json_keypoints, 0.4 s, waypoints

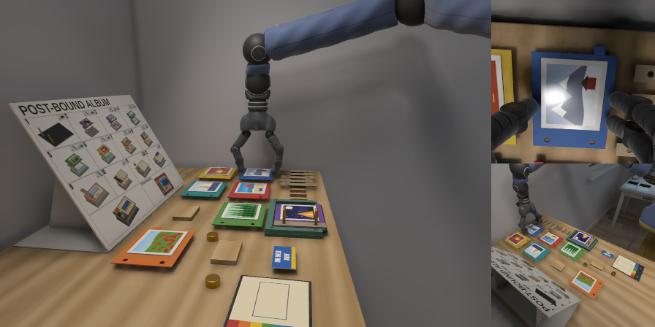R 810 -567 35, 0 0 -100, -94 -35 0, 83, tips 0 -54 177, 15 52 178, -15 52 178. Base. Camera 347 365 295, 46 -85 -23, -88 -48 -1
{"arm": {"points": [810.2, -567.4, 155.1, 858.3, -549.1, 35.0, 761.2, -584.8, 35.2], "thumb": [0.0, -53.8, 176.5], "index": [15.2, 52.5, 178.4], "middle": [-15.2, 52.0, 178.2]}, "base": [0.0, 0.0, 0.000]}

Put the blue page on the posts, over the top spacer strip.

{"arm": {"points": [809.7, -567.2, 148.1, 857.8, -549.0, 28.1, 761.3, -584.6, 28.1], "thumb": [0.0, -51.9, 176.4], "index": [15.2, 50.2, 178.2], "middle": [-15.2, 50.3, 177.9]}, "base": [0.0, 0.1, 0.000]}
